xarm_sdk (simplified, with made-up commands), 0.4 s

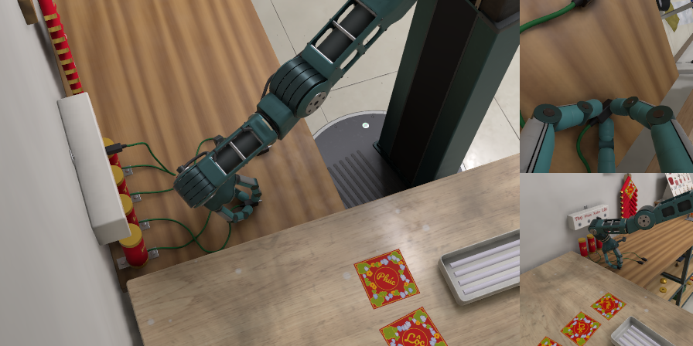R 517 81 19, -55 23 -80, -13 92 36, 14, tips 0 -14 150, 12 7 152, -15 9 152. Base. Camera 886 696 1479, -26 -40 -88, -84 54 0
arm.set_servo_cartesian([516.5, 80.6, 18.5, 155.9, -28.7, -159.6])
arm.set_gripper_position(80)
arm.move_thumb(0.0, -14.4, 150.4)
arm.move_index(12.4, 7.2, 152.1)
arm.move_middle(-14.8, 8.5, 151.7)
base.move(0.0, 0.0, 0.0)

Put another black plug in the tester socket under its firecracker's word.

arm.set_servo_cartesian([523.3, 79.0, 35.3, 155.9, -28.7, -159.6])
arm.set_gripper_position(1)
arm.move_thumb(0.0, -10.1, 148.8)
arm.move_index(6.8, 4.1, 149.1)
arm.move_middle(-7.1, 4.1, 147.5)
